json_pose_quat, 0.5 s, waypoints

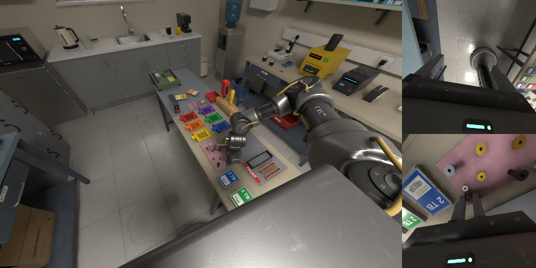R 396 -318 21, 0 0 -100, 97 -26 0, 17. L 477 416 438, 0 0 -100, 0 -100 0, 110. Base. Camera 121 -30 702, 59 -25 -77, -39 -92 0
{"right": {"position": [0.396, -0.318, 0.021], "rotation": [0.001, -0.793, -0.609, 0.001], "gripper": 0.017}, "left": {"position": [0.477, 0.416, 0.438], "rotation": [0.000, 1.000, 0.000, 0.000], "gripper": 0.110}, "base": [0.000, 0.000, 0.000]}

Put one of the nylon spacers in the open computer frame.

{"right": {"position": [0.400, -0.323, 0.052], "rotation": [0.001, -0.796, -0.606, 0.001], "gripper": 0.008}}
